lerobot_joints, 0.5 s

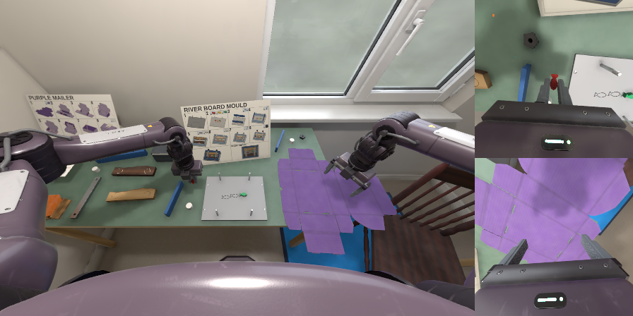R joints 100 72 -115 98 -74 1 -6, 440 -407 133, 0 0 -100, -85 -53 0, 110. L joints 82 41 -104 92 -72 -7 -39, 483 197 73, 0 1 -100, 1 -100 -1, 15. Torso joints 746. Base. Head 0 52. Camera 131 -1 689, 61 0 -79, 0 -100 0
{"right_j1.pos": 100.2, "right_j2.pos": 72.1, "right_j3.pos": -115.5, "right_j4.pos": 98.4, "right_j5.pos": -73.8, "right_j6.pos": 0.6, "right_j7.pos": -6.5, "right_grip.pos": 100, "left_j1.pos": 82.5, "left_j2.pos": 40.7, "left_j3.pos": -103.7, "left_j4.pos": 92.0, "left_j5.pos": -71.8, "left_j6.pos": -6.6, "left_j7.pos": -38.6, "left_grip.pos": 14, "t1.pos": 745.5, "forward.pos": 0.0, "left.pos": 0.0, "turn_left.pos": 0.0, "pan.pos": 0.0, "tilt.pos": 52.1}

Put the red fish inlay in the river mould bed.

{"right_j1.pos": 100.2, "right_j2.pos": 72.1, "right_j3.pos": -115.5, "right_j4.pos": 98.4, "right_j5.pos": -73.8, "right_j6.pos": 0.6, "right_j7.pos": -6.5, "right_grip.pos": 100, "left_j1.pos": 81.0, "left_j2.pos": 32.1, "left_j3.pos": -102.3, "left_j4.pos": 94.8, "left_j5.pos": -73.9, "left_j6.pos": -9.0, "left_j7.pos": 16.7, "left_grip.pos": 11, "t1.pos": 745.5, "forward.pos": 0.3, "left.pos": -0.1, "turn_left.pos": 0.0, "pan.pos": 0.0, "tilt.pos": 52.1}
